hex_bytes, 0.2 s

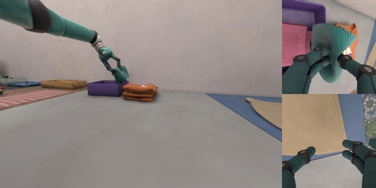R 418 -29 62, -1 100 0, -49 0 -87, 53, tips 0 -36 145, 12 34 147, -12 34 146. L -151 4 607, 58 82 -5, 80 -57 -19, 5, tips 0 20 146, 12 -2 146, -12 -1 146. Base. Head 32 14. Camera 153, 0 25 97, 100 0 0

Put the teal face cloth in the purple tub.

8008008008008008009408008008008008008008008008007FC82A83D800800800FF8800800800800800800800800800800800800800800
